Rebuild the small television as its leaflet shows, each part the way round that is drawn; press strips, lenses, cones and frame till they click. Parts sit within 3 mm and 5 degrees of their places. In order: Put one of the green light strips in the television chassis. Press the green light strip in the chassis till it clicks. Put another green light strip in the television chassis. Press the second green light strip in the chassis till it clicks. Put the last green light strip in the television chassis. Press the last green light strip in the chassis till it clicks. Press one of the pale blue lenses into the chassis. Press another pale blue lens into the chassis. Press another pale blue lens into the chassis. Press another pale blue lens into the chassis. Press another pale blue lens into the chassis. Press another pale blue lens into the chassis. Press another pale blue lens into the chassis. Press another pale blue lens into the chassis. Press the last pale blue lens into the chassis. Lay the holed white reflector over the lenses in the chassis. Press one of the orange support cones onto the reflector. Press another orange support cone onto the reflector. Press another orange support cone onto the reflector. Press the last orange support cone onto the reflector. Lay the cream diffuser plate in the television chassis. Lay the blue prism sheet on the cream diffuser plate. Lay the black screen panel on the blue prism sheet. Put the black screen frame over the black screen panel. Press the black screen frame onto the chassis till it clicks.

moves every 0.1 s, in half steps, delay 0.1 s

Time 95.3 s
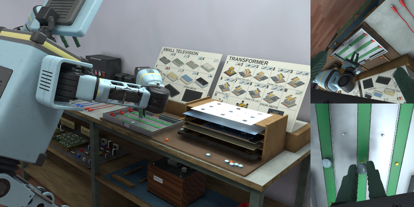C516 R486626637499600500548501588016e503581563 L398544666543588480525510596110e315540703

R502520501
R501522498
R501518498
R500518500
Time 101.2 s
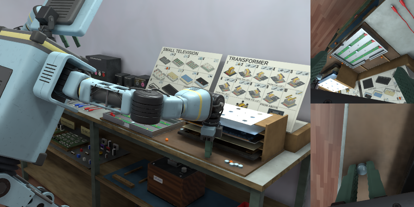C516 R554631543499600500536500593016e495569494 L398544666543588480525510596110e315539703

R464464537
R438482566e503492502
R421490584
R413492590
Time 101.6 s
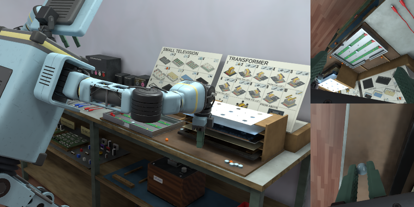C516 R542625555500600500536501593016e496567494 L398544666543588480525510596110e315540703

R409494593
R411492594
R412494595e525512549
R411494594
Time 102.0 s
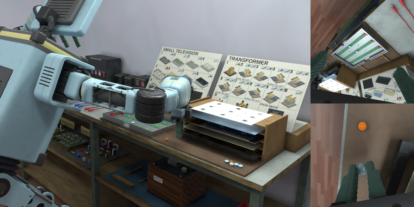C516 R523624575500600499536501593016e500570502 L398544666543588480525510596110e315540703

R411492594
R411492594
R411492594
R412492592
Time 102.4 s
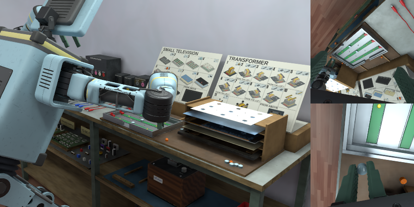C516 R506622593500600499536501593016e504574514 L398544666543588480525510596110e315540703

R411496594e514516608
R411498594e507512611
R411502594e499514613
R412508592
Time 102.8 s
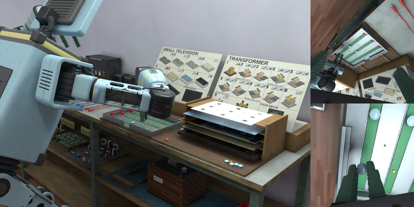C516 R484622615500600499536501593016e507578543 L398544666543588480525510596110e315539703

R413512593
R414514591
R419516583
R431514571e466504587
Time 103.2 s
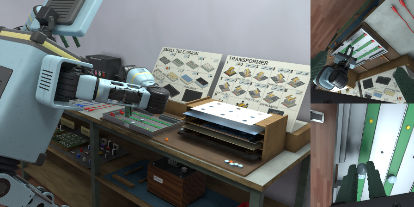C516 R467624633500600499536501593016e502582562 L398544666543588480525510596110e315539703

R448510553
R467506536
R485504517
hold
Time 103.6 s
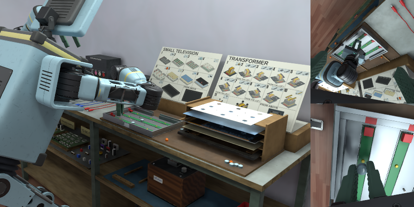C516 R457626643500600499536501593016e496583577 L398544666543588480525510596110e315540703

hold
hold
hold
R500510500
R499520502
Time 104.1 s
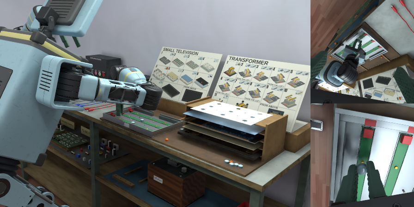C516 R457626643500600500536501593016e496583577 L398544666543588480525510596110e315540703

R500522500
R500518500
R500518500
R500518500
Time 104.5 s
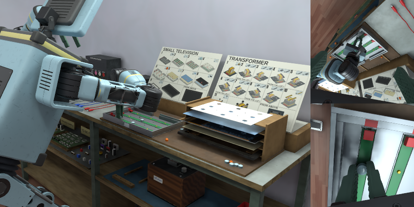C516 R457630643499600499536501593016e495585577 L398544666543588480525510596110e315540703

R500522500
R500528500
hold
hold
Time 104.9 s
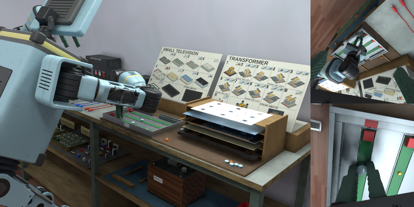C516 R457631643500600500536500593016e495586577 L397544666544588480525509596110e315540703

hold
R500514500
R500502500497500501510
R500500500498500499508
hold
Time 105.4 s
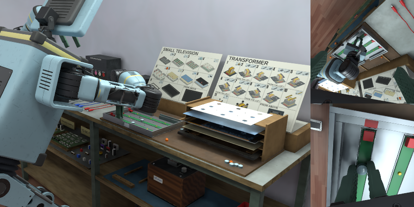C516 R457631643500600499536501593026e495586577 L398544666543588480525510596110e315540703

R498496499
R501494498
R505476496
R513460486500500500503
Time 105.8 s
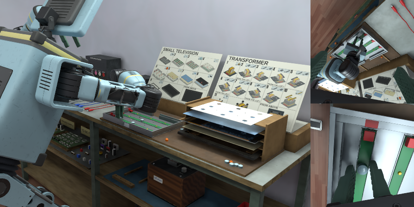C516 R457630643500600499536501593024e495585577 L398544666543588480525510596110e315540703

R540468459500502500500e528480452
R571486430500504500500e541486413
R588496412499506502500e543490391
R591498407499506502500
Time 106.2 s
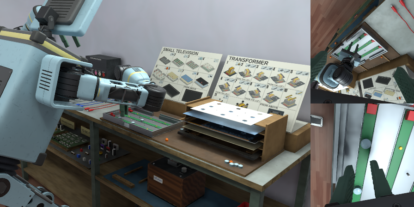C516 R466624635500600499538500593027e501582567 L398544666544588480525510596110e315539703

R592496406500506500500
R592496406500506500500
R594496407500506500500
R594496407500506500500e498474388
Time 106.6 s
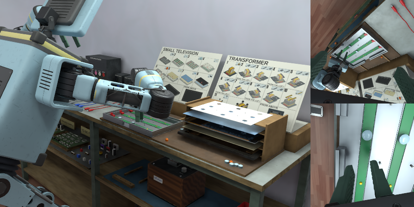C516 R486624614500600500542500591027e506580541 L398544666544588480525510596110e315540703

R594496407498506499500e492472395
R594496407498506499500e485474403
R592498406
R594496407500506500500
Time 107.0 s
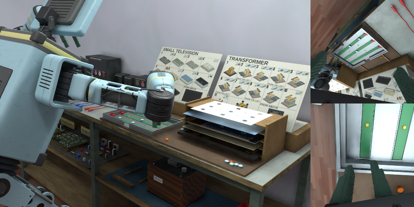C516 R506623594500600499546501589027e505574518 L398544666544588480525510596110e315540703

R594496407500506500500
R594496407500506500500
R594498407500506500500
R594496407498506499500
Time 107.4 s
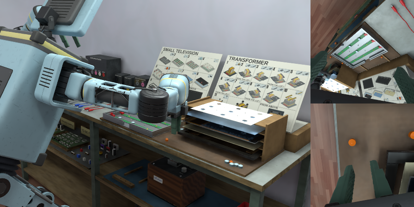C516 R529622571499600500550501587027e499569500 L398544666543588480525510596110e315540703

R594496407498506499500
R592496406500506500500
R594496407501506498500
R594496407499506497500
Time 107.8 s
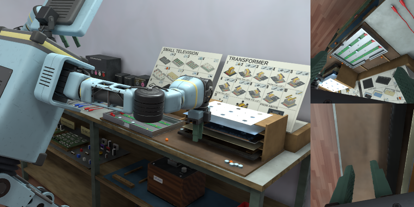C516 R547621554498600500553501585027e497568496 L398544666543588480525510596110e315540703

R592498410498504499500e509496517
R590498413498504499500
R579494424499504497500
R568498435498504499500
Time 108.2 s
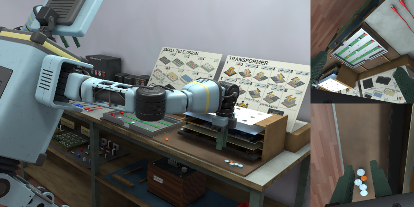C516 R570620532499600500557500582027e500568502 L398544666543588480525510596110e315540703

R556498447498504499500
R543498462
R526498478
R511500493
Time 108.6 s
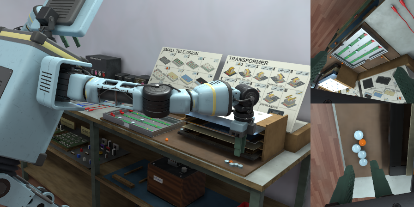C516 R580620522499600501559500581027e504568511 L398544666543588480525510596110e315540703

hold
hold
hold
hold
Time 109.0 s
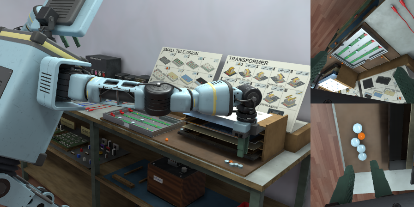C516 R581620521499600500559500581027e504567514 L398544666543588480525510596110e315540703

R499520502
R499542502
R502546501
R502538501
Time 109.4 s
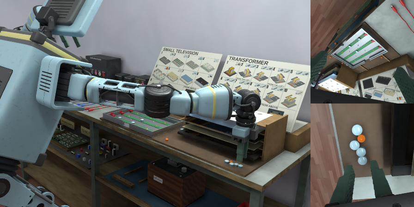C516 R581626521499600500559501581027e504569514 L398544666543588480525510596110e315540703

R499532502
R497526501
R500516500
hold
